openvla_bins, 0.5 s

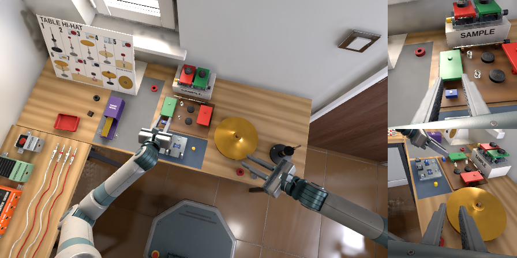R 210 127 899, -62 -32 71, 64 -73 22, 26. L -134 -43 1044, 16 -58 80, 98 20 -5, 37. Base. Camera 1051, 1 -28 -96

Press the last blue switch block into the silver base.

128 128 128 128 128 128 52 124 130 138 128 130 134 73 128 128 128
